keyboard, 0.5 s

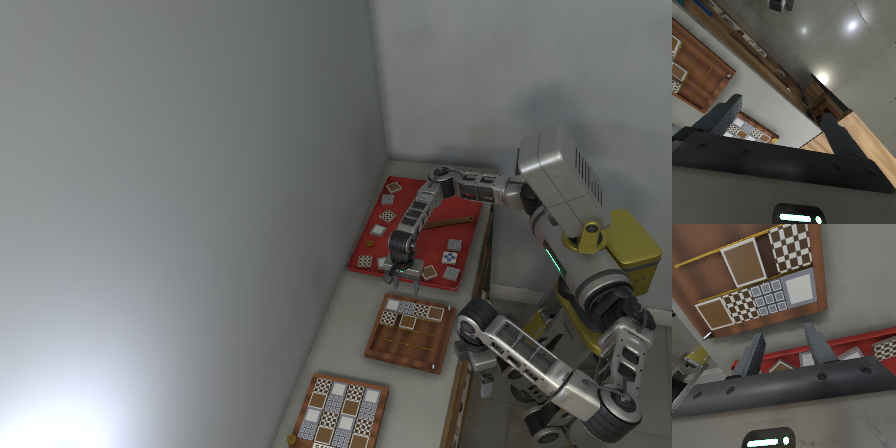R -11 1390 1066, 0 100 0, -92 0 39, 55. L 127 1169 645, 0 100 0, 19 0 -98, 110. Base. Camera 1466, -12 71 70, 99 16 0

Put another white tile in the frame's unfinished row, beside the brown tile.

R> d7 f14 w90 e2 z4
